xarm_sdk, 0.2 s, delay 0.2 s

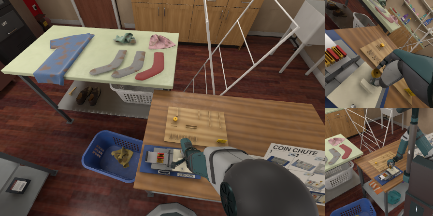R 79 486 66, 0 0 -100, 7 100 0, 20, tips 15 22 125, 15 72 126, 7 43 74. Base. Head 85 55. Camera -54 245 825, 5 57 -82, 100 -9 0
arm.set_servo_cartesian([79.4, 486.4, 65.7, 179.8, -0.1, 175.7])
arm.set_gripper_position(177)
arm.move_thumb(15.0, 22.4, 124.6)
arm.move_index(15.2, 71.6, 125.7)
arm.move_middle(6.6, 43.1, 74.0)
base.move(0.0, 0.0, 0.0)
head.move(84.9, 54.9)

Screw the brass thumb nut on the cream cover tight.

arm.set_servo_cartesian([79.4, 486.6, 67.5, 179.8, 0.0, 175.7])
arm.set_gripper_position(163)
arm.move_thumb(14.9, 25.3, 124.5)
arm.move_index(15.1, 68.7, 125.7)
arm.move_middle(6.5, 43.6, 73.3)
head.move(84.8, 54.9)
